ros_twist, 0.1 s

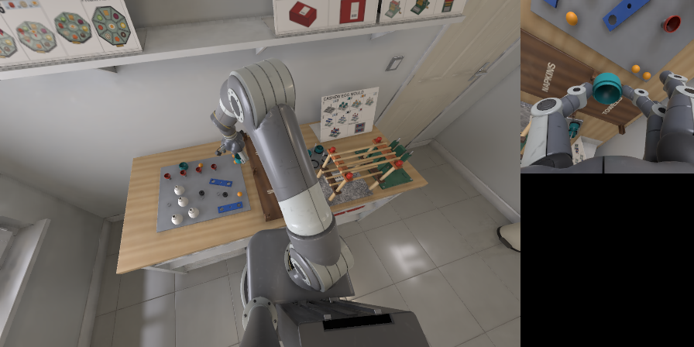R 591 218 196, 9 -11 -99, 78 63 0, 46, tips 0 -36 176, 30 94 176, 0 34 178, -30 95 176. Base. Head -5 57. Camera 9 152 922, 54 -4 -84, -8 -100 0

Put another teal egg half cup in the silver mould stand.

twist: {linear: {x: 0.035, y: -0.237, z: -0.011}, angular: {x: 0.02, y: 0.00, z: -0.51}}
gripper: {position: 0.032}
thumb: {thumb_x: 0.000, thumb_y: 0.000, thumb_z: 0.000}
index: {index_x: 0.000, index_y: 0.000, index_z: 0.000}
middle: {middle_x: 0.000, middle_y: 0.000, middle_z: 0.000}
ring: {ring_x: 0.000, ring_y: 0.000, ring_z: 0.000}
cmd_vel: {linear: {x: 0.000, y: 0.000}, angular: {z: 0.00}}
head: {pan: 0.00, tilt: 0.00}
